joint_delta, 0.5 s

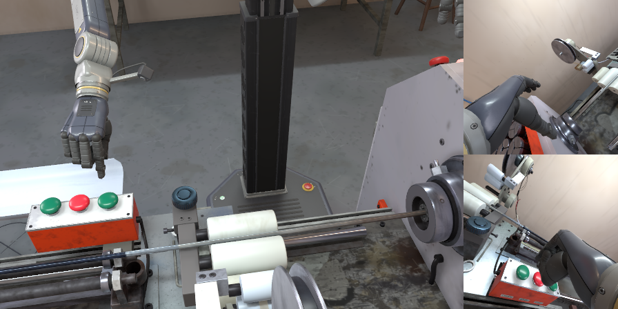R joints 90 79 -105 95 40 -23 44, 533 -461 1041, 37 -5 -93, 92 -14 37, 0, tips 22 45 81, 17 49 125, 6 44 75, -10 40 67, -23 39 60. L joints -39 89 49 86 -38 -96 -42, 610 118 1324, 28 -9 -96, -91 29 -30, 96, tips 15 12 123, 21 -106 124, 4 -106 125, -13 -107 122, -28 -104 102. Torso joints 691. Camera 1178 -285 1634, -73 9 -67, 14 99 -3

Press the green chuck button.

R502423489461439520484500t499499500i500498500m500500500r500500499l500500499
